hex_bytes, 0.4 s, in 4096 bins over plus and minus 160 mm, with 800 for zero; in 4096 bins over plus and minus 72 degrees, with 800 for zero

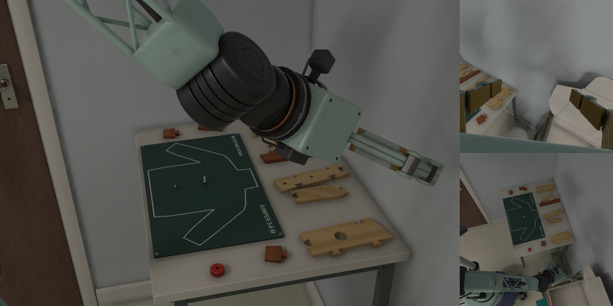R 223 447 712, 70 56 44, 56 -5 -83, 176. Base. Camera 903, -2 53 85, 100 3 0

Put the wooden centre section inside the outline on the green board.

91852FA2C8887E47874CB800800800
